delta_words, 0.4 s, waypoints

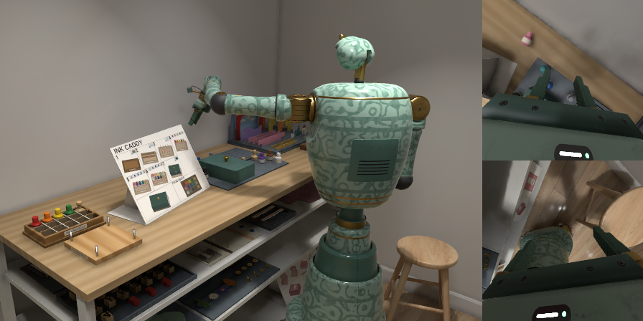R 652 882 2040, 0 100 0, 99 0 12, 110. L -222 511 2055, -46 89 2, 25 11 96, 45. Base. Camera 1573, 1 32 95, 100 -2 0

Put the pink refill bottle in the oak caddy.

R right 0 L left 107 down 85 near 87 tipnear 11 cw 8 tipleft 1 B500500500
